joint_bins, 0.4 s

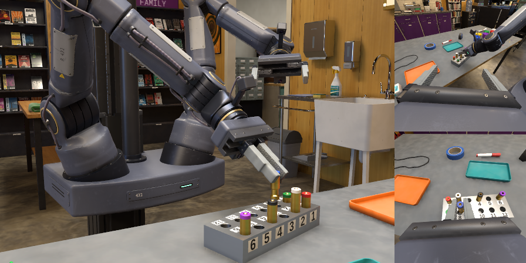R joints -12 42 24 111 62 -45 112, 555 2 917, 79 11 -60, 14 -99 0, 15. L joints 39 -20 0 131 60 68 59, 342 231 1072, 65 -66 -37, -73 -69 -5, 110. Torso joints 447. Camera 1023 -489 1094, -81 56 -15, 57 82 -1

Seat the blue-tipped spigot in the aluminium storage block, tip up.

127 132 128 128 124 125 132 0 128 128 128 128 128 128 128 255 128
